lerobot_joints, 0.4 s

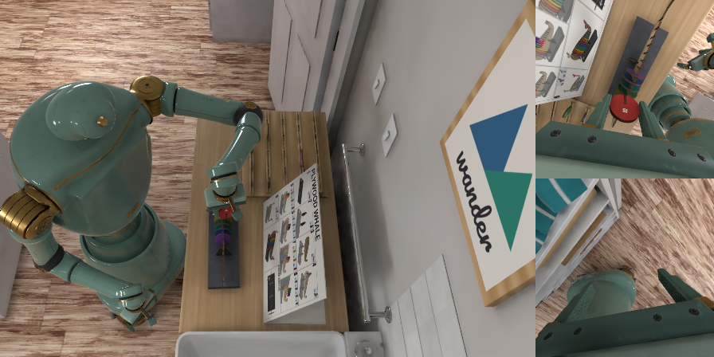R joints -4 5 -8 107 39 -112 45, 320 -221 610, 0 0 -100, 0 -100 0, 110. L joints 94 27 -71 106 141 -137 83, 462 101 997, -1 1 -100, -72 -70 0, 46. Torso joints 269. Base. Camera 842 -410 2200, -24 48 -85, 85 52 5
{"right_j1.pos": -4.2, "right_j2.pos": 4.8, "right_j3.pos": -7.9, "right_j4.pos": 106.8, "right_j5.pos": 38.8, "right_j6.pos": -111.7, "right_j7.pos": 45.3, "right_grip.pos": 100, "left_j1.pos": 93.7, "left_j2.pos": 27.4, "left_j3.pos": -71.2, "left_j4.pos": 105.8, "left_j5.pos": 140.8, "left_j6.pos": -137.4, "left_j7.pos": 83.5, "left_grip.pos": 42, "t1.pos": 269.0, "forward.pos": 0.0, "left.pos": 0.0, "turn_left.pos": 0.0}

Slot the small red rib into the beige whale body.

{"right_j1.pos": -4.2, "right_j2.pos": 4.8, "right_j3.pos": -7.9, "right_j4.pos": 106.8, "right_j5.pos": 38.8, "right_j6.pos": -111.7, "right_j7.pos": 45.3, "right_grip.pos": 100, "left_j1.pos": 91.3, "left_j2.pos": 17.8, "left_j3.pos": -70.9, "left_j4.pos": 96.5, "left_j5.pos": 133.9, "left_j6.pos": -136.1, "left_j7.pos": 72.0, "left_grip.pos": 35, "t1.pos": 269.2, "forward.pos": 0.1, "left.pos": 0.2, "turn_left.pos": 0.0}
